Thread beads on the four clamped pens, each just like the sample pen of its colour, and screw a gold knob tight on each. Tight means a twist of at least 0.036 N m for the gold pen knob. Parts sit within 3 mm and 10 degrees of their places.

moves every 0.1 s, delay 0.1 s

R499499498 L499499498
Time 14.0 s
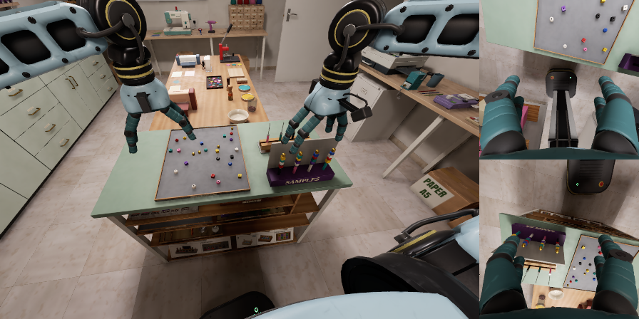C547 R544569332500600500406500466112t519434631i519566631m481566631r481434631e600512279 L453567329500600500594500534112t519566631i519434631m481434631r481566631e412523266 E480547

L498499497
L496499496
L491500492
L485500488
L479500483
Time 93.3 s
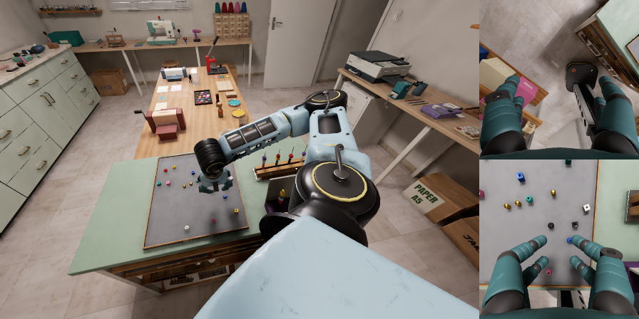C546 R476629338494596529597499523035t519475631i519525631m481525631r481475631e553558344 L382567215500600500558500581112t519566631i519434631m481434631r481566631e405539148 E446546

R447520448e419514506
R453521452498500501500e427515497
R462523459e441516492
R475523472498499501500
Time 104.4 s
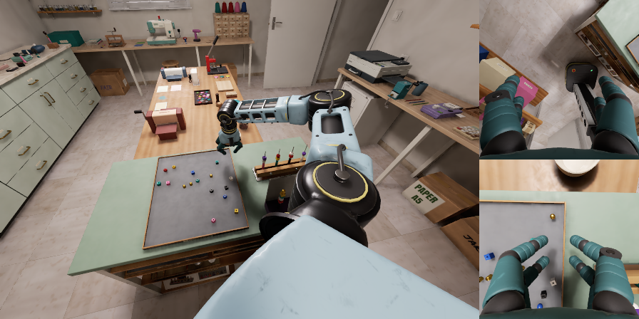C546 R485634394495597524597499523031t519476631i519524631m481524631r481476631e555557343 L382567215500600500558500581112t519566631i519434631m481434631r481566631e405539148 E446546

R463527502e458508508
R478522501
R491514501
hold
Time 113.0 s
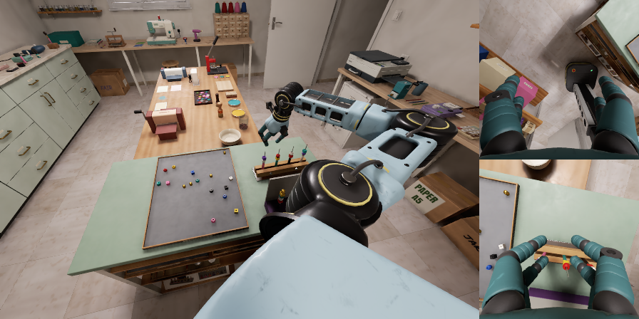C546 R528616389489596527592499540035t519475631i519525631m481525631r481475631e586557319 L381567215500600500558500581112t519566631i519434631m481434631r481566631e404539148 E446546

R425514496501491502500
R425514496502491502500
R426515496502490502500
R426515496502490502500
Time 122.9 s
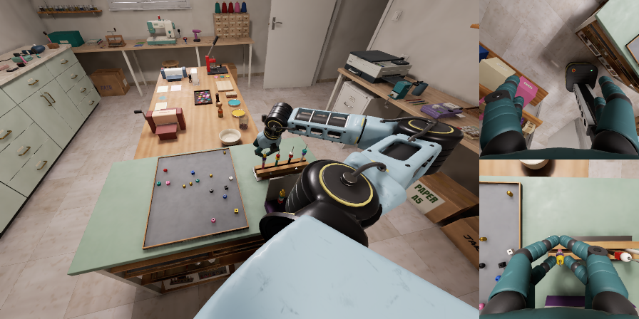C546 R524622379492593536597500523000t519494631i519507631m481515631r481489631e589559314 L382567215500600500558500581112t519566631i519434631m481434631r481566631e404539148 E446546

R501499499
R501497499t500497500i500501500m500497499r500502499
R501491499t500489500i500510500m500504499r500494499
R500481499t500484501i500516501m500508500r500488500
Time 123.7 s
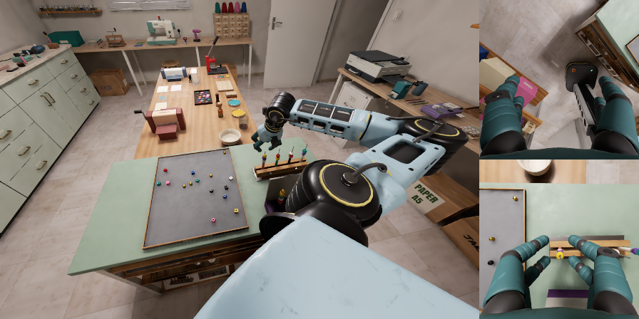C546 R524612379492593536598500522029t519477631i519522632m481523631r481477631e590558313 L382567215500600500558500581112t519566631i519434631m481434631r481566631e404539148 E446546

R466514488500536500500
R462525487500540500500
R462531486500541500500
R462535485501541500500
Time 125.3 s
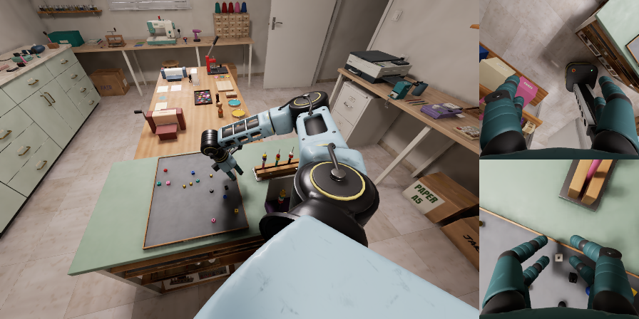C546 R493644368531593521558499419032t519476631i519524631m481524631r481476631e545561346 L382567215500600500558500581112t519566631i519434631m481434631r481566631e405540148 E446546

R501514500t500505500i500495500m500495500r500505500e491500502
R501510500t500505500i500495500m500495500r500505500e494501501
Rt500505500i500495500m500495500r500505500
Rt500505500i500495500m500495500r500505500
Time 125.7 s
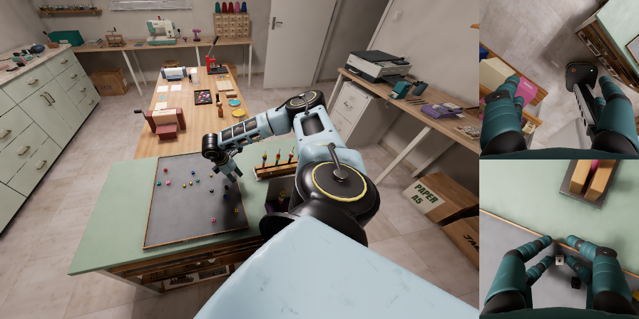C546 R493648368531593522557500418018t519483631i519517631m481517631r481483631e544560347 L382567215500600500558500581112t519566631i519434631m481434631r481566631e405540148 E446546

Rt500505500i500495500m500495500r500505500
R500499499t500505500i500495500m500495500r500505500
Rt500505500i500495500m500499500r500500499
Rt500505500i500495500r500500499
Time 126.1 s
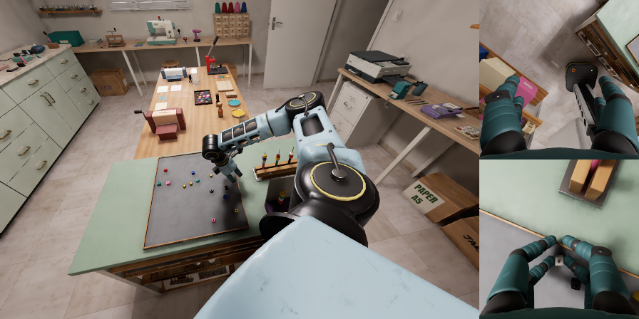C546 R493649368530593522557500418006t519490631i519512631m481514632r481486632e543561347 L382567215500600500558500581112t519566631i519434631m481434631r481566631e405540148 E446546

Rt500505500i500495500m500500499
Rt500504500i500495500
Rt500501499i500497498m500495498r500503499
Rt500504497i500492496m500489496r500509497
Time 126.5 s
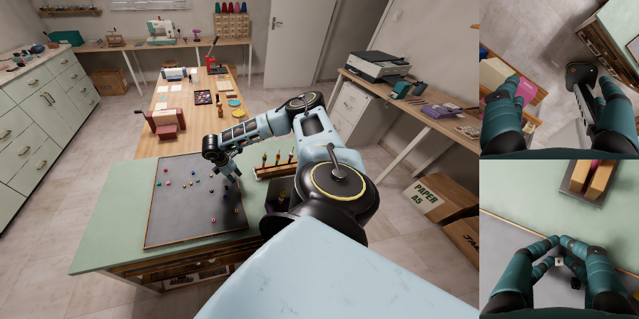C546 R493649368530593522558500418000t519494632i519508632m481514631r481486631e543561347 L382567215500600500558500581112t519566631i519434631m481434631r481566631e405540148 E446546

Rt500502498i500496497m500493498r500505498
hold
R501499499i500497499
R501492499i500497499r500505499
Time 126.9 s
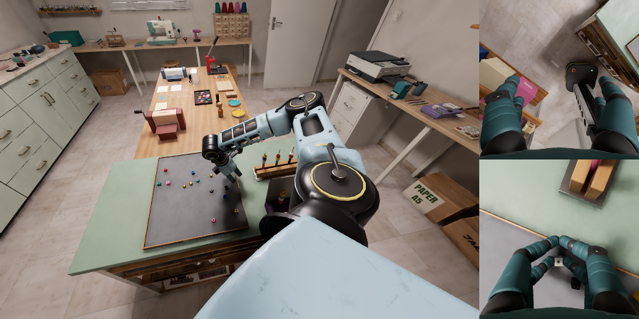C546 R493648368530593522558500418000t519494630i519507630m481512631r481486631e543561347 L382567215500600500558500581112t519566631i519434631m481434631r481566631e405540148 E446546

R502484499
R507471497500497500500
R514461494500492500500
R529453490500483500500r500505498
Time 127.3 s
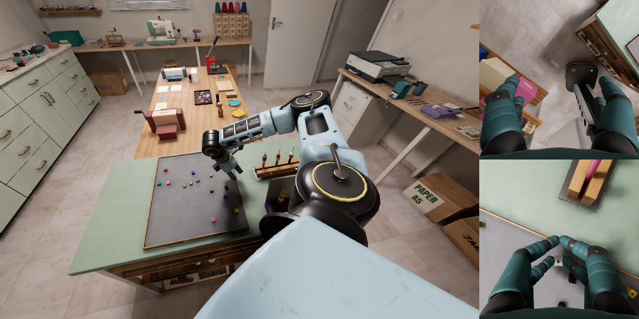C546 R495642367530593522559500419000t519494630i519507630m481512631r481486631e546560346 L382567215500600500558500581112t519566631i519434631m481434631r481566631e405540148 E446546

R542450489500475499500
R552451492500468499500
R556454497500464499500
R557459505500462499500e570506436
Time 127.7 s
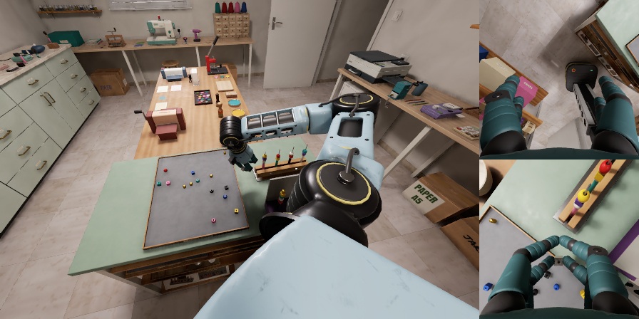C546 R508625365521593531581501441000t519494630i519507630m481512631r481486631e567557338 L382567215500600500558500581112t519566631i519434631m481434631r481566631e405540148 E446546

R556464512500461499500
R554471519500461499500
R552476525500461499500
R547482528501465499500e521503456
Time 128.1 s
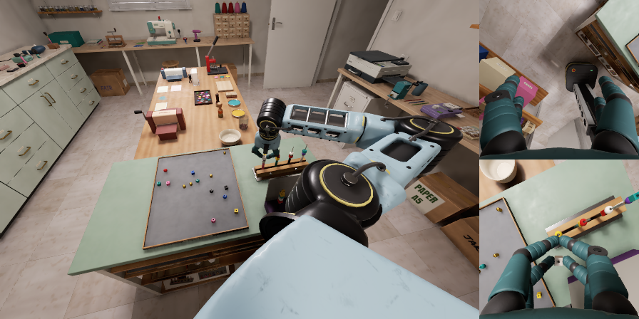C546 R527613370505593536599501484000t519494630i519507630m481512631r481486631e589559315 L382567215500600500558500581112t519566631i519434631m481434631r481566631e404540148 E446546

R540488527501470500500e513504469
R529497521501478500500
R518504514501485500500
R509506507
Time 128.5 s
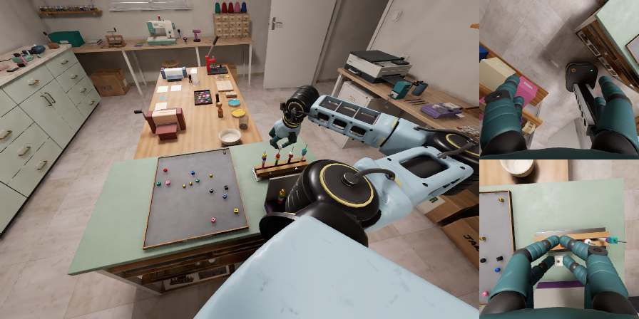C546 R539610379492593536598501519000t519494630i519507630m481512631r481486631e594559302 L381567215500600500558500581112t519566631i519434631m481434631r481566631e404539148 E446546

R504503502
hold
hold
hold
R499501505
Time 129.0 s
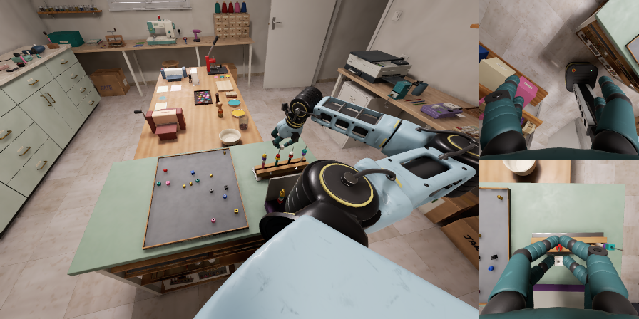C546 R540611380491593536597500523000t519494630i519507630m481512631r481486631e595559301 L381567215500600500558500581112t519566631i519434631m481434631r481566631e404539148 E446546

R498503510
R498504510
R500504505
R500503501
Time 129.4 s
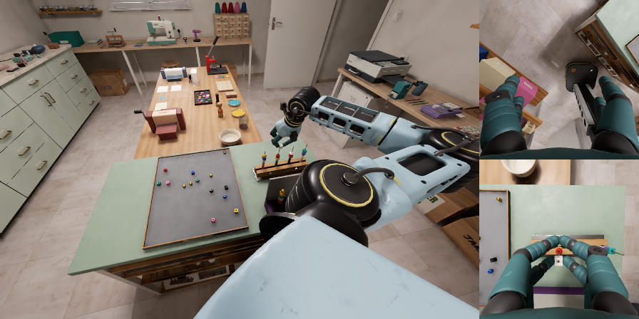C546 R540612383491593536597500523000t519494630i519507630m481512631r481486631e594559304 L381567215500600500558500581112t519566631i519434631m481434631r481566631e404539148 E446546

R501504499
R501506499
R501508499
R500511499
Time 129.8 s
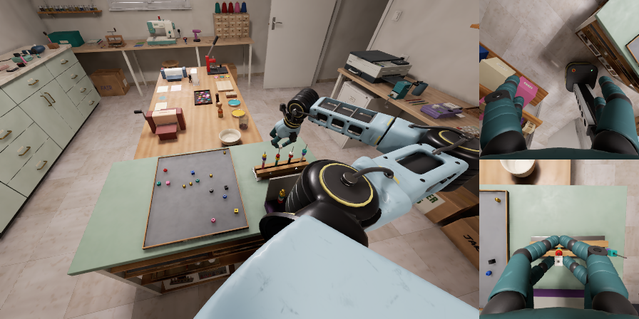C546 R540614383491593536597500523000t519494630i519507630m481512631r481486631e594559304 L381567215500600500558500581112t519566631i519434631m481434631r481566631e404539148 E446546

R500514499e500503500
R501516499e499505501
R501515499
R501512499
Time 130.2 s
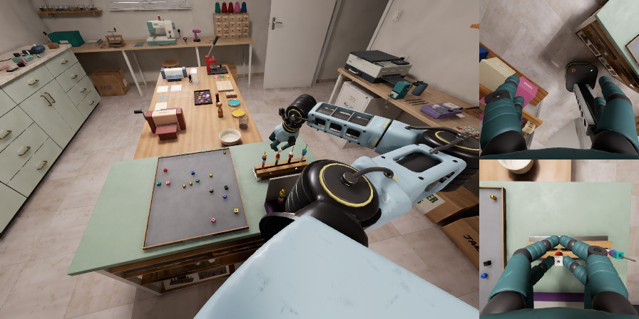C546 R540618383491593536597500523000t519494630i519507630m481512631r481486631e594560305 L381567215500600500558500581112t519566631i519434631m481434631r481566631e404539148 E446546

R501509498
hold
hold
hold
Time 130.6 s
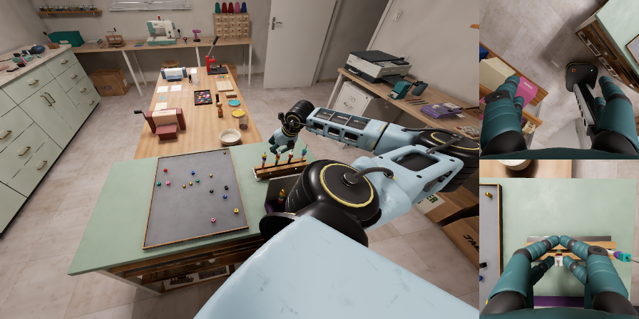C546 R540622383491593536597500523000t519494630i519507630m481512631r481486631e594560305 L381567215500600500558500581112t519566631i519434631m481434631r481566631e404539148 E446546

hold
Rt500500499i500499499m500497499r500504499
R500497499t500492501i500506501m500503500r500498500
R500490499t500484501i500515501m500510500r500491500
R500481499t500483501i500517501m500512500r500489500
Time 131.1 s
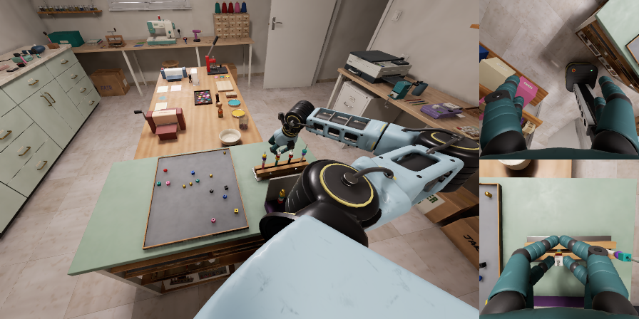C546 R540622383491593536597500523000t519492630i519508630m481513631r481485631e594560305 L381567215500600500558500581112t519566631i519434631m481434631r481566631e404539148 E446546

R500468499
R495461498500501500500e500499501
R475470495500504500500e493499516
R452487491500508500500e485498532
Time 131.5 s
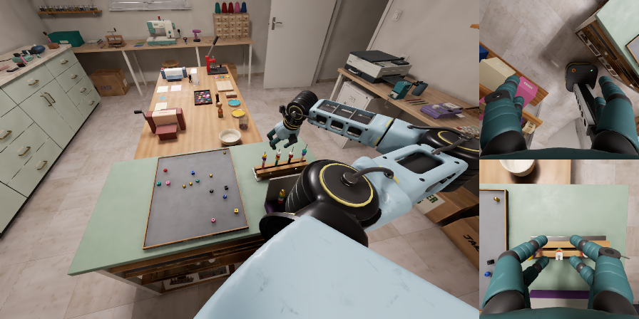C546 R539613383491593536597500522033t519475631i519524632m481524631r481475631e594559304 L381567215500600500558500581112t519566631i519434631m481434631r481566631e404539148 E446546

R434504487500511499500e475495547
R427514486500513500500e466496554
R426520485500513500500
R427523484500513500500
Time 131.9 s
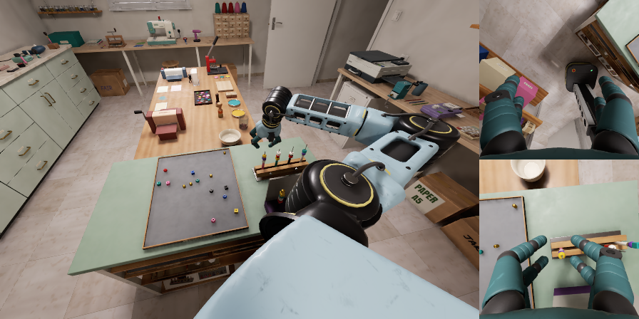C546 R520612380496593537599500511034t519475631i519525631m481525631r481474631e586558318 L382567215500600500558500581112t519566631i519434631m481434631r481566631e404539148 E446546

R427525484500513501500
R428526484501513501500
R428528485501512501500
R429529485500512501500
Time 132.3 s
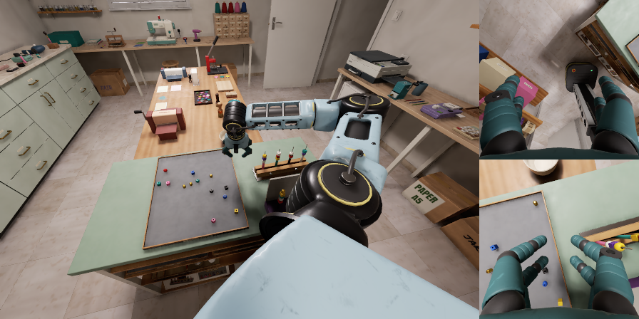C546 R494620375503593537600499495034t519475631i519525631m481525631r481474631e566556338 L382567215500600500558500581112t519566631i519434631m481434631r481566631e404539148 E446546

R429530485500512501500
R431531485500512501500
R439532487500511501500
R450532489500509501500e437514499
